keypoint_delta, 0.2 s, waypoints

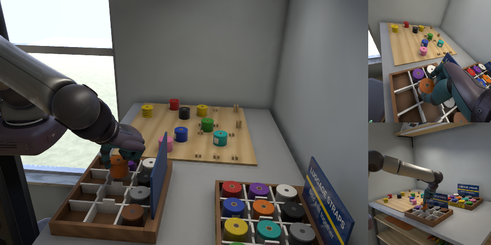R -147 365 585, -22 94 26, 76 0 65, 27, tips 15 16 124, 15 73 126, 7 44 65, -10 42 58, -22 42 52. Base. Camera 455, 1 41 91, 100 -2 0

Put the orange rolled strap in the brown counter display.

R501509501512500510489500491t501508499i501492499m500500500r500500500l501500500
